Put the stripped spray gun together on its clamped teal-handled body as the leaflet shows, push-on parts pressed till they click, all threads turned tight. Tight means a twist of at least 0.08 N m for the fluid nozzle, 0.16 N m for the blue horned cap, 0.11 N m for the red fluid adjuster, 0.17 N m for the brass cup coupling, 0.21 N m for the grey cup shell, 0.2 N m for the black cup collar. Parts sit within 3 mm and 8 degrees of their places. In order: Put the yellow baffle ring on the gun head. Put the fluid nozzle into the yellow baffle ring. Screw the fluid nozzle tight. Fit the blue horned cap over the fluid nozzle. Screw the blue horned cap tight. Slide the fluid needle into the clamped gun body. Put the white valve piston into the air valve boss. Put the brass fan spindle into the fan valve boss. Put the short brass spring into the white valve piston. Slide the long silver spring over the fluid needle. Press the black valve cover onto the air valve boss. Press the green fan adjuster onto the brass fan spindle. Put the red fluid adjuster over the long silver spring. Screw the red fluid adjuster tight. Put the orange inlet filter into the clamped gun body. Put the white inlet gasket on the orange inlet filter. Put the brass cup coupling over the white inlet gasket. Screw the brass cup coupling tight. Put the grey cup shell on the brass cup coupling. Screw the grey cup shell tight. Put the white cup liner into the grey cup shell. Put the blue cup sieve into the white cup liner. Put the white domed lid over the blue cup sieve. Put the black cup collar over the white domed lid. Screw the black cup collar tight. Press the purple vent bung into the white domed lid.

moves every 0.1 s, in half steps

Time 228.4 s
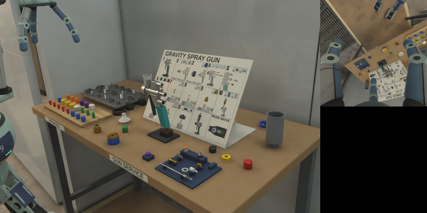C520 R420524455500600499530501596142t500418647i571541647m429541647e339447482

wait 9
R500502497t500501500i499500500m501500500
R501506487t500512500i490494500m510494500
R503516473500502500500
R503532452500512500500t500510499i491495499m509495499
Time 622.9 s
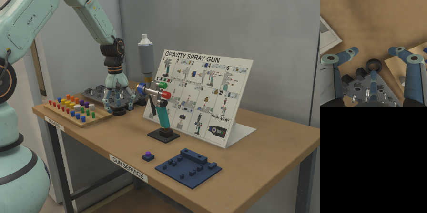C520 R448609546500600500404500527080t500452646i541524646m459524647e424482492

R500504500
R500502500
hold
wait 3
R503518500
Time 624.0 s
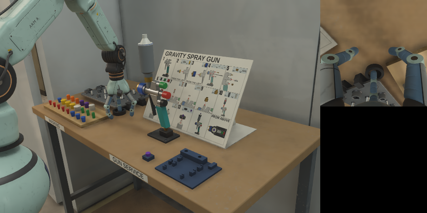C520 R449616546500600500404500527080t500452646i541524646m459524647e426487494

R506506487
R513500479
R515500474
R518500468
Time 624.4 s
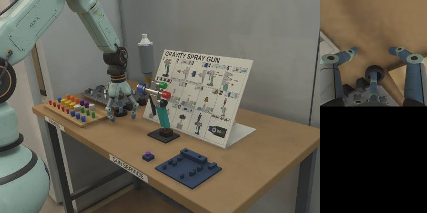C520 R451617541500600500404500527080t500452646i541524646m459524647e427486493

R519500466
R517500469
R515500474
R510500480
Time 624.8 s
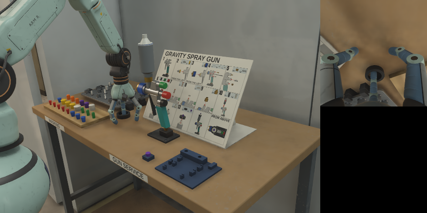C520 R455617535500600500404500527080t500452646i541524646m459524647e430484490

R506500487
R504500493
R503500497
R501500499
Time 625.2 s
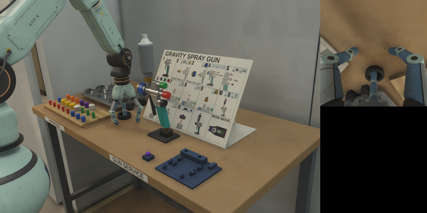C520 R456616533500600500404500527080t500452646i541524646m459524647e430483489

hold
hold
R497484503
R495470509t500505500i496498500m504498500
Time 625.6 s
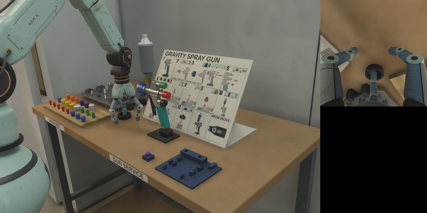C520 R456614533500600500404500527079t500452646i541524646m459524647e430483488

R493468517500488500500t500504500i496497500m504497500
R490476529500472500500t500504500m503498500
R491478543500450500500t500504500i495497500m505497500
R489478552500434500500t500510499i488494498m512493498
